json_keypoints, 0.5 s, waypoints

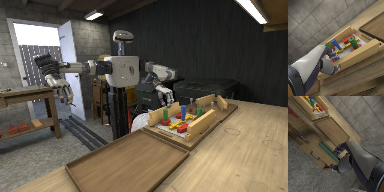R 470 -560 202, -1 0 -100, 94 34 -1, 38, tips 15 20 125, 24 73 125, 7 73 125, -10 40 66, -22 39 60. L 638 -32 103, 26 -3 -96, -95 -15 -26, 14, tips 14 -33 124, 23 -62 125, 7 -63 125, -10 -43 56, -22 -42 51. Base. Camera 1240 -648 384, -78 57 -24, 60 80 -4
{"right": {"points": [470.6, -560.0, 322.0, 442.5, -570.4, 202.2, 497.2, -550.3, 201.8], "thumb": [14.7, 20.0, 124.8], "index": [24.1, 73.1, 125.3], "middle": [6.9, 73.5, 125.3], "ring": [-9.9, 39.9, 66.1], "little": [-21.6, 39.1, 59.6]}, "left": {"points": [606.5, -28.1, 218.2, 621.8, -34.8, 98.1, 654.6, -29.6, 106.9], "thumb": [14.3, -33.2, 124.1], "index": [23.4, -62.4, 124.9], "middle": [6.5, -62.6, 124.8], "ring": [-10.0, -42.8, 56.2], "little": [-21.8, -41.7, 51.1]}, "base": [0.0, 0.0, 0.000]}

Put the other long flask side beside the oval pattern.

{"right": {"points": [470.3, -559.9, 322.2, 442.1, -570.3, 202.4, 497.0, -550.2, 202.0], "thumb": [14.8, 20.0, 124.8], "index": [24.2, 73.7, 125.3], "middle": [6.8, 73.4, 125.4], "ring": [-9.9, 39.9, 65.9], "little": [-21.2, 39.6, 59.2]}, "left": {"points": [634.1, -24.1, 219.5, 638.5, -32.5, 99.4, 658.1, -29.4, 101.6], "thumb": [16.8, -58.3, 114.1], "index": [21.6, -49.9, 120.4], "middle": [5.4, -50.2, 119.5], "ring": [-10.1, -43.1, 56.1], "little": [-21.1, -40.8, 51.8]}}
